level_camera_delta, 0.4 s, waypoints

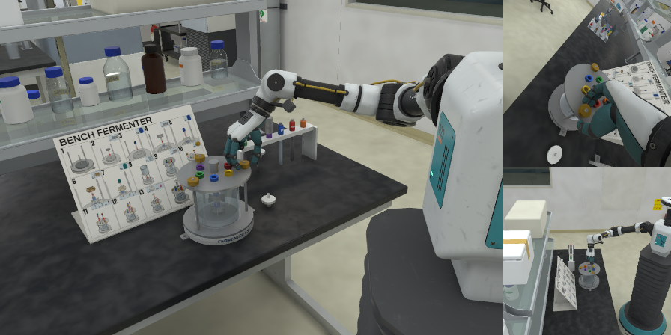R -36 524 1036, 0 100 0, -89 0 -46, 37, tips 15 20 124, 24 73 125, 7 72 125, -10 40 66, -21 39 60. Base. Camera 710, -2 46 89, 100 4 0

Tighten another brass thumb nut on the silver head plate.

R497500498500447500501t500499500i500501500m500501499r500500499l501500499 B500500500
